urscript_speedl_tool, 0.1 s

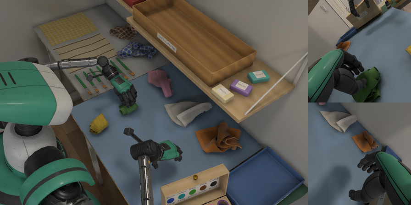R 45 963 572, 1 100 0, 75 -1 66, 60, tips 15 9 124, 21 84 125, 4 84 125, -13 85 121, -27 87 109. L -120 1043 918, 24 94 -24, -66 34 67, 17, tips 15 -31 124, 21 -63 125, 4 -63 125, -13 -62 122, -27 -64 110. Base. Camera 1092, 1 75 67, 100 -1 0

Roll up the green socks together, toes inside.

speedl(in_tool([0.000, 0.000, 0.000, 0.00, 0.00, 0.00]), a=5) # right
rq_move(96) # right
set_thumb([0.000, 0.000, 0.000]) # right
set_index([0.000, 0.000, 0.000]) # right
set_middle([0.000, 0.000, 0.000]) # right
set_ring([0.000, 0.000, 0.000]) # right
set_little([0.000, 0.000, 0.000]) # right
speedl(in_tool([0.004, -0.009, 0.010, -0.12, 0.00, 0.00]), a=5) # left
rq_move(196) # left
set_thumb([0.000, 0.000, 0.000]) # left
set_index([0.000, -0.022, 0.000]) # left
set_middle([0.000, -0.023, 0.000]) # left
set_ring([0.000, -0.016, 0.000]) # left
set_little([0.004, -0.021, 0.000]) # left
set_base([0.000, 0.000, 0.00])
